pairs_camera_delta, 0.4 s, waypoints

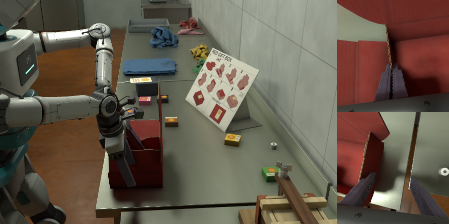R -115 182 1179, 24 78 58, 9 58 -81, 84. L -102 144 1501, 52 78 34, 1 40 -92, 2. Base. Camera 750, -1 -92 -40

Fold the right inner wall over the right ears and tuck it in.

R: position x=+3 y=+0 z=+40 rotation rx=+13.7 ry=-2.4 rz=-0.7 grip=-22 | L: position x=+0 y=+6 z=+4 rotation rx=-0.1 ry=-0.6 rz=+0.5 grip=-2 | base forward=+0 left=+0 turn_left=+0.0
